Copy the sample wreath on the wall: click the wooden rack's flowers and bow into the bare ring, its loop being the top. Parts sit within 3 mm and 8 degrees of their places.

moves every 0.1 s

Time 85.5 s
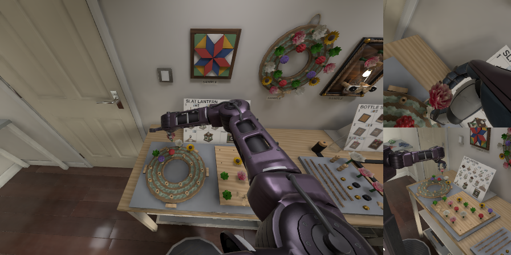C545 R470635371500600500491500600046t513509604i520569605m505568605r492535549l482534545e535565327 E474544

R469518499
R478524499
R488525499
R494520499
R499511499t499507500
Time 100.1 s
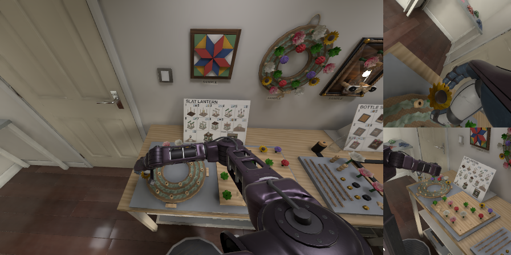C545 R446648322502599514401500517046t513509604i520569606m505568605r492535549l482534545e535596316 E474544

R501499498
hold
hold
hold
R499508499
R499515499
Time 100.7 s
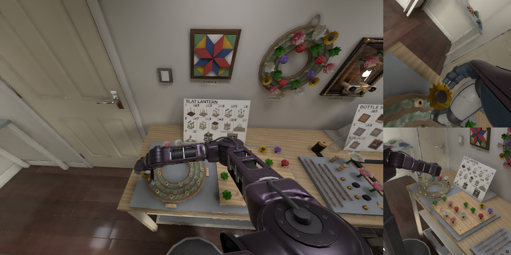C545 R446648322502599514402500517046t513509604i520569606m505568605r492535549l482534545e535596316 E474544

R500518498
R500514498
R500510499
R499508499
R499505499
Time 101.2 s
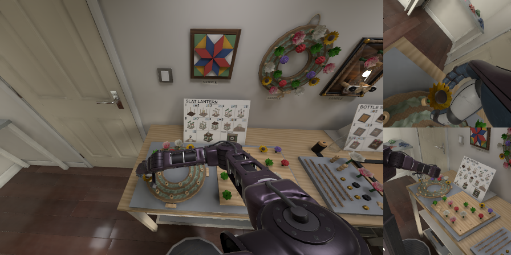C545 R447655322502599514401500517046t513509604i520569606m505568605r492535549l482534545e534599314 E474544

hold
hold
hold
R500502500t500514499i499493499m500494499
R500504500t501523496i499488498m500489497r500501500
R500505500t501528495i499486498m500487497r500501499l500501499
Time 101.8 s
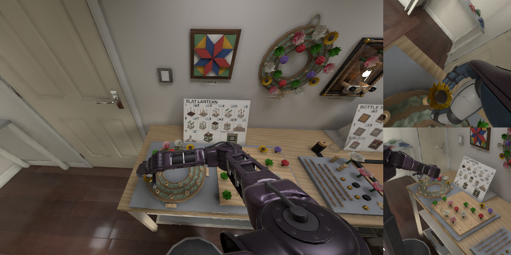C545 R447657322502599514401500517045t512510604i520568605m506568605r492535549l482534545e534600313 E474544

R499505499t502529494i499485498m500486497
R499507499r500501498l500501499
R499509499l500500499
R500511499
R500513499
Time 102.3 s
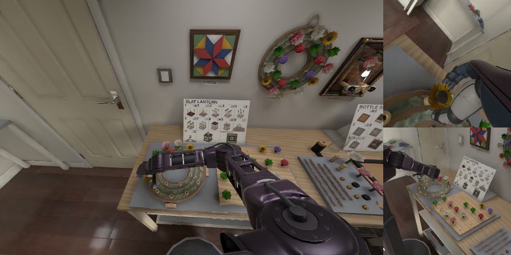C544 R446658323502599514402499517044t511510605i520567605m506567605r492536547l482535543e533601313 E474544

R500513499
hold
hold
R500503500
R500495499
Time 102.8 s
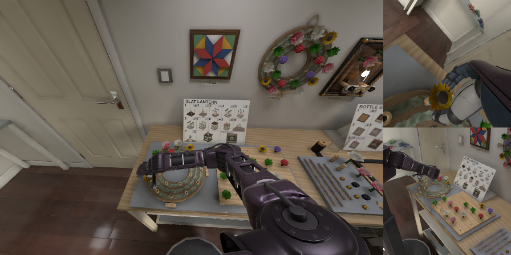C544 R446658323502599514402499517044t510510604i520567605m506567605r492536547l482535543e533601313 E474544

R500494499
hold
hold
hold
R499498499
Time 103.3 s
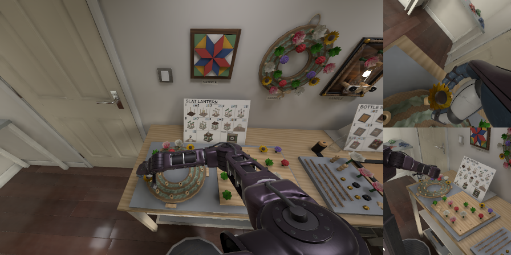C545 R447657322502599514401500517044t511510605i520567605m506567605r492536547l482535543e534600313 E474544

Rt502526495i498487498m499487497
R499500499t501512499i499494500m499494499
R499502499t500499500i500501500m500501500
Rt500498500i500503500m501503500
R500501499t500496500i500504500m501504500
R500497499t501492500i500508500m500508500r500500501l500499502e500496503
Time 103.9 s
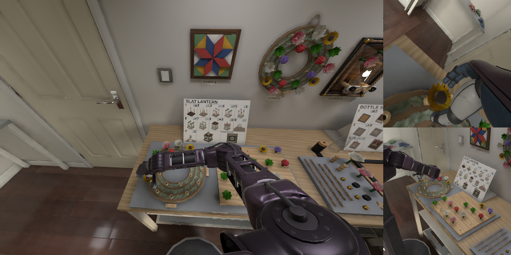C545 R446657322502599514401500517052t511506605i520571606m506571605r492536547l482535543e534600313 E474544

R500492499t501494500i500506500m499506500r500500503l500499503
R500484499t501498500r500499503
R500478498r500498505l501499504
R500473498r500499503
R499471499r500500503l501499503
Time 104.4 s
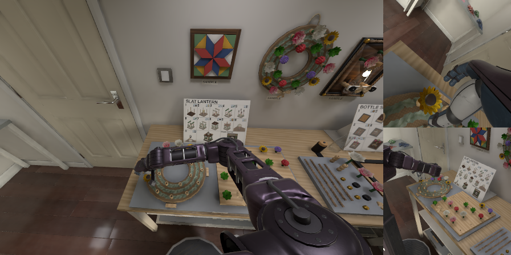C545 R447648322502599514401500517061t512502605i520576606m505576605r492535553l482533548e535596315 E474544

R499474499r500500502
R499479499l500500501
R499487499
Rr500499501
hold
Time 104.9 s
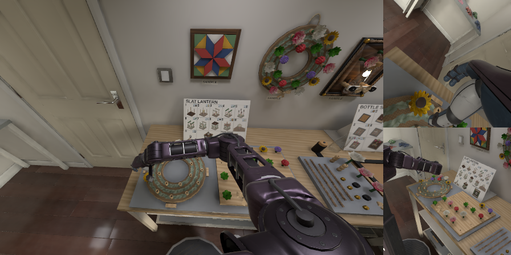C545 R446641322502599514401500517061t512502605i520576606m505576605r492534555l482533550e535593318 E474544

R500500499
hold
B500501499
B500503492
B501508480
B502514467
B504519455
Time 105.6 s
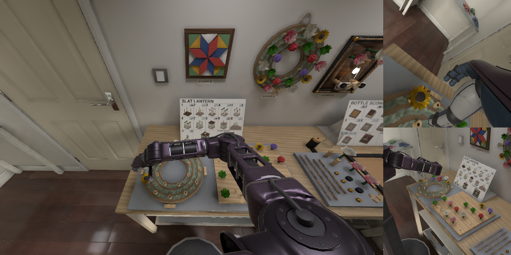C545 R446641322502599514401500517061t512502605i520576606m505576605r492534555l482533550e535593316 E474544

B505523445
B505527435
B506530428
B507532422
B507533419
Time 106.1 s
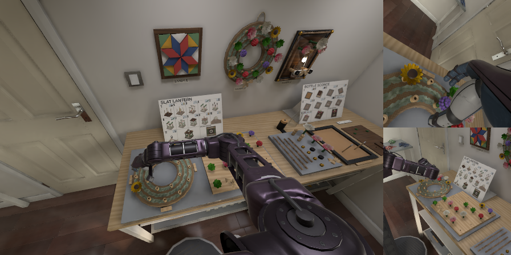C545 R446641322502599514401500517061t512502605i520576606m505576605r492534555l482533550e536593316 E474544

B507533420
B507532422
B506531425
B505528432
B505525439
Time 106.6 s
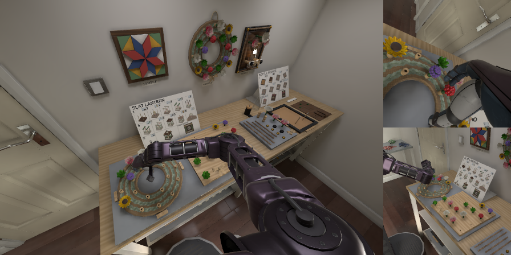C545 R447641322502599514401500517061t512502605i520576606m505576605r492534555l482533550e535593318 E474544

B505521448
B503517459
B502512471
B501506485
hold
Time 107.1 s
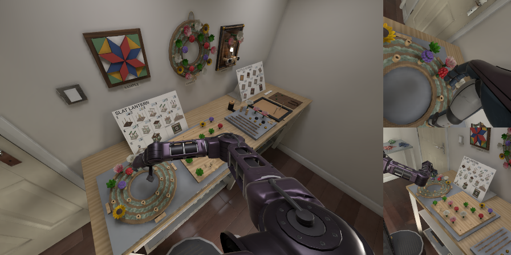C545 R447641322502599514401500517061t512502605i520576606m505576605r492534555l482533550e536593318 E474544

hold
hold
hold
hold
R510500504499501500500t500503500i500496500m500496500
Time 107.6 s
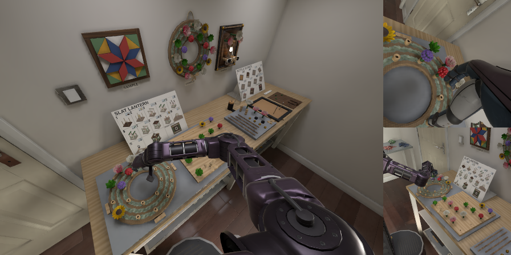C545 R447641322502599514401500517061t512502605i520576606m505576605r492534555l482533550e535593318 E474544

R522500512498503500500
R537501520497505501500t500503500
R546502524497507501500t500503500m500498500
R552503527497507501500t501517499i499492500m500491499r500500499l500500499
R553504528496508501500t500506500i499497500m500496500r499500500l500501500
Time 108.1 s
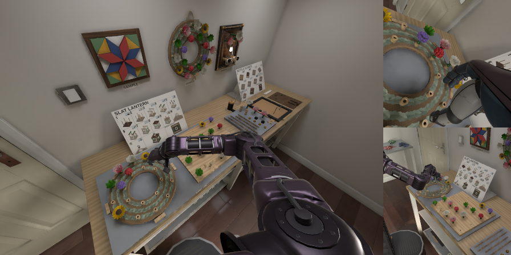C545 R464642331502600509403500525047t513510605i520570606m505569605r492534555l482533549e552590317 E474544

R554504529496508501500t500497500i500502500m500502500r500500501l500500501
R553504529496508501500r500500501l500500501
R550502527496507501500
R544502524496506501500e529483493
R537508520497505500500m500501500
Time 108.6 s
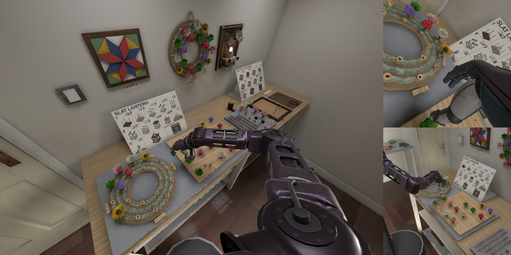C545 R486643344500600503407499536051t513508605i520572606m505571605r492534556l482533550e570583313 E474544

R528514516498504500500
R517518509
R509516504
R503510500
R500504499
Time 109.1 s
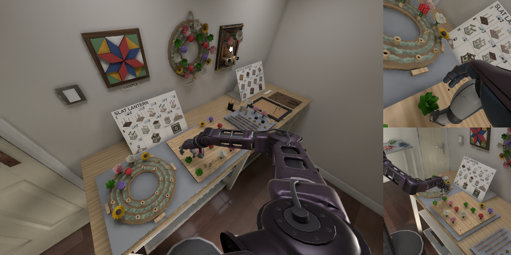C545 R496650349500600500408500540052t513507605i520572606m505572605r492534556l482533550e573583311 E474544

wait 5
R499500499
hold
hold
R499513499500501500500
R500525499t500504500i500496500m500495500
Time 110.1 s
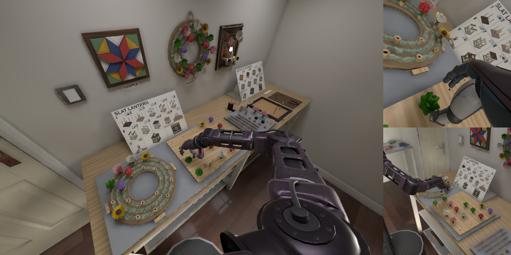C545 R496652349500600500408500540052t513507605i520572606m505572605r492534556l482533550e572584311 E474544

R500529499
R500521499i500496500
R499510499i500499500m500499500
R499504499t500506499i500497499m500497499r500500498l500500498
Rt500501500i500499500m500499500r500501500l501500500
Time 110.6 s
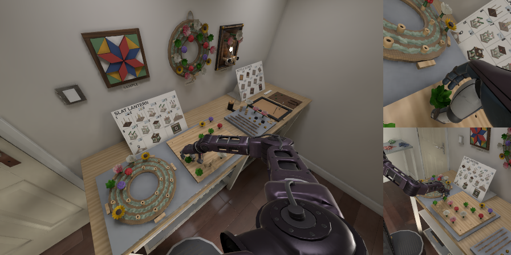C545 R496660349500600500409500541042t513512605i520567605m505566605r492534555l482533550e570588311 E474544

Rt500505500i500497500m500497500r500500499l500500499
Rt500505499i500497500m500496500r500500498l500500498
Rt500507499i500496499l500500498
Rm500495499r500500498l501500498
Rr500500498l501501498
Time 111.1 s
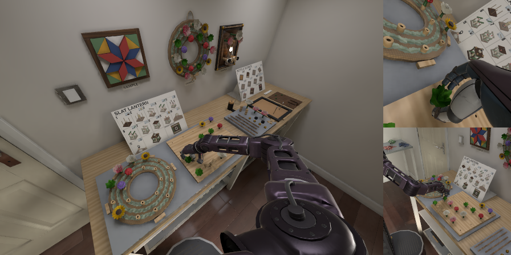C545 R496661349500600500409500541039t513513604i520565605m505565605r492534553l482533547e569588311 E474544

Rr500500498
Rt501507499i499497500r500500498l500500498
hold
R499493499
R499482499r500501499l500501499
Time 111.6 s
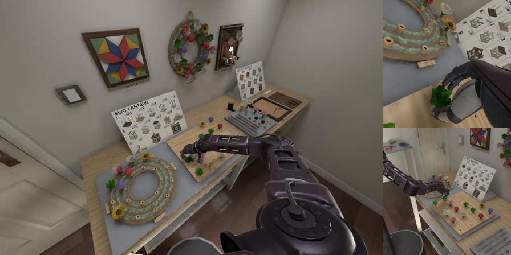C545 R496659349500600500409500541038t513513604i520565605m505565605r492534550l482533545e570588311 E474544

R499470499
R499461499
R496457498
R491457497
R480464496e495487508
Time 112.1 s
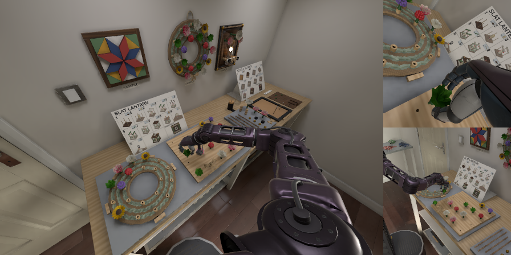C545 R494641349500600500409500541038t513513604i520565605m505565605r492534549l482534544e573581312 E474544

R470474495
R458485493
R449493492
R444498492
R441499491
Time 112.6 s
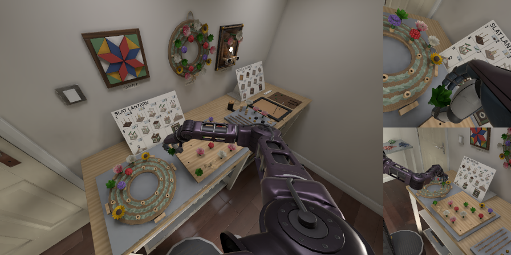C545 R473636346501600500409501541038t513513604i520564605m505565605r492534549l482534544e560583318 E474544

R440500490
R440500490
R442499490e448504505
R447499491t499507499i500497500r499501499
R453502492
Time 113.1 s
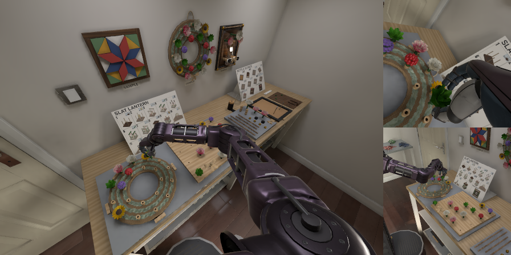C545 R446636342501600500409501541038t513513604i520564605m505565605r492535549l482534544e535586321 E474544

R459507493500501501500
R467515494
R476523495
R485525496501500500500
R493522498
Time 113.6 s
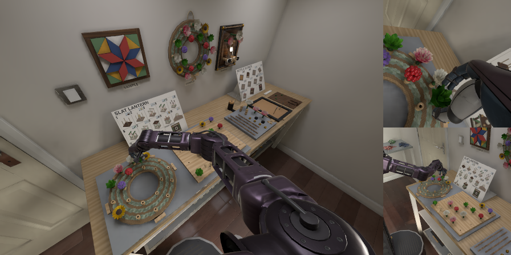C545 R434644340500600499409501541038t512513604i520564605m505565605r491535549l482534544e520590317 E474544

R498514498
R500507499
hold
hold
Rt501507499
R499500498
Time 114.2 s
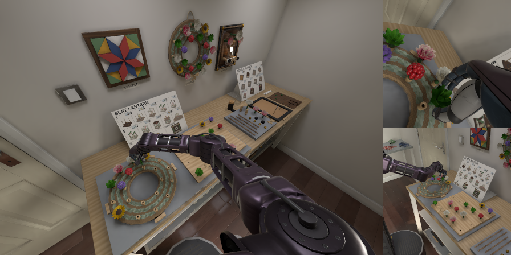C545 R433648340500600500409500541038t512513604i520564605m505565605r491535549l482534544e519592316 E474544

R499507498
R499514498
R500517499
R500513499
R500510499
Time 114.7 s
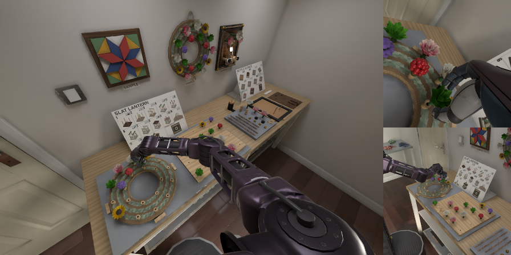C545 R433653340500600500409500542038t512513604i520564605m505565605r491535549l482534544e518595314 E474544

R500508498
R499505498
R499502498
hold
hold
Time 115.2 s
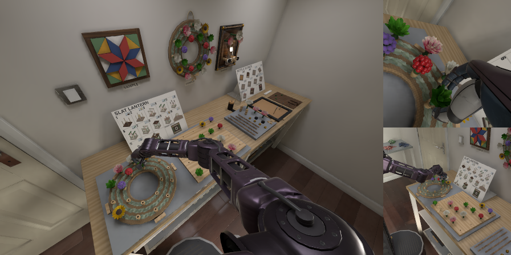C545 R433656340500600500409500541038t512513604i520564605m505565605r491535549l482534544e517596313 E474544

hold
R500501499t502513498i499494499m500492498
R500503499t502523495i499490498m500488496
R500505499t503527493i499487498m499486496
R500505499t502528493m499486496r500501499l500501499
R500507499
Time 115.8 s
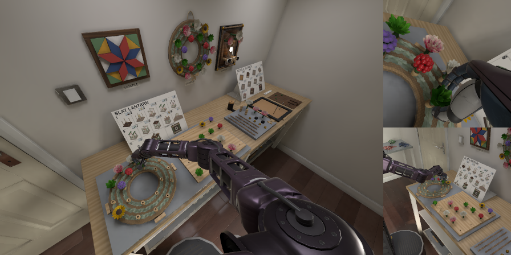C545 R433657340500600500409500541036t513514604i520563605m505563605r491536548l482535544e517596313 E474544

R500510499t502528492i499488497r500501499
R500512499r500500499
R500513499
R500513500
hold
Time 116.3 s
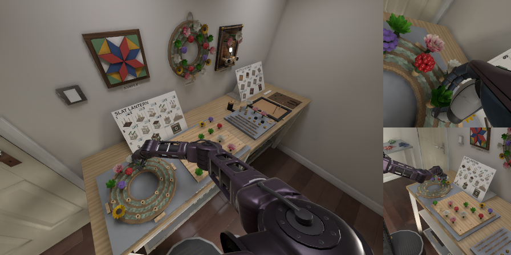C544 R432658341499600501409499542036t513513604i520562605m504562604r491536547l482535543e515597313 E474544

hold
R500503499
R500495499
R499494499
hold
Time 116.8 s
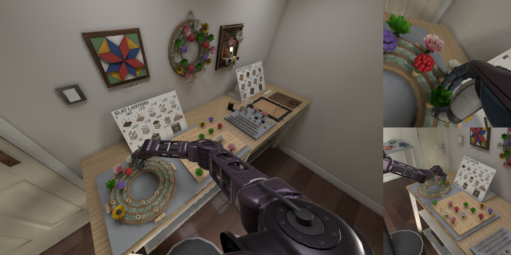C545 R433657340500600500409500542036t513513604i520562605m504562604r491536547l482535543e517596313 E474544

hold
hold
hold
hold
Rt502527493
R500500499t501513498i499495499m500494499
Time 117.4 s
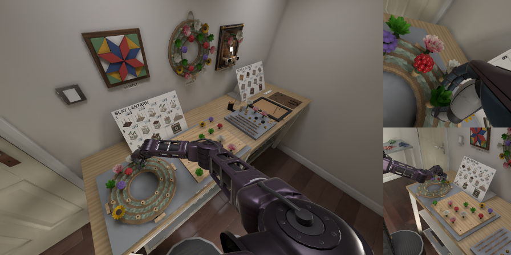C545 R433657340500600500409500541036t513513604i520562605m504562604r491536547l482535543e517596313 E474544

R500502499t500499500i500501500m500501500e498497501
Rt500498500i500502500m500502500
R499500499t500496500i500504500m500504500
R499495499t500493499i500509500m500509500r500500501l500499502
R500490499i500507501m501509501r500497503
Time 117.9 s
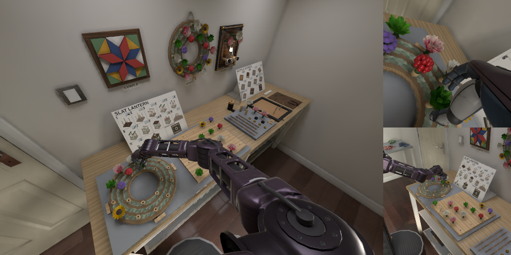C545 R433656340500600500409500542048t513507604i520569605m504567604r491536548l482535544e517596313 E474544

R500480499t499498500m501510501r500498505l501498504
R503474498r500499503l500500503
R512471497t499502501m501500500r500500502l500500503
R525473496500501500500m500497500r500500502
R539482494t500501500
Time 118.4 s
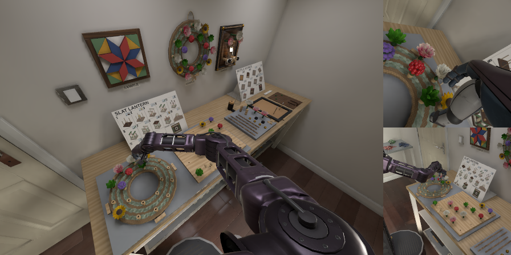C545 R439645339500600500409500542052t512507605i520571606m506573605r491534553l481534548e524592317 E474544

R549491493500501500500r500500502l500500501
R556499492500501500500r500500502
R559500491499502499500e559495498
R560501491499502499500l501499501e558492495
R560501491
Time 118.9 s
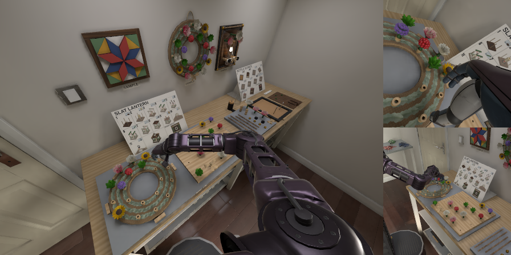C545 R466643336500600500411500545052t512507604i520571606m505572605r491534555l482533550e550590317 E474544

R561501491500501500500
R561500491500502500500
R561501491
R559501492499502499500
R554500493
